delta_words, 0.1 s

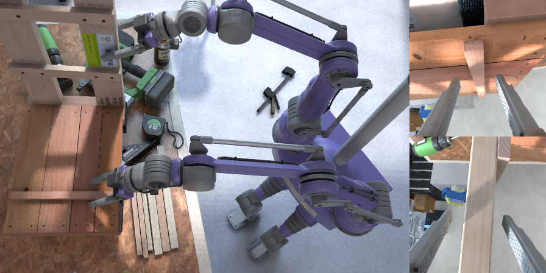R -145 852 662, -88 47 -4, 4 0 -100, 76. L -171 1107 346, -72 69 -3, 4 0 -100, 54. Camera 1324, 11 89 43, 99 -12 0

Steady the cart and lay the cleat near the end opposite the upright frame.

R right 1 open 2 L right 19 up 19 away 4
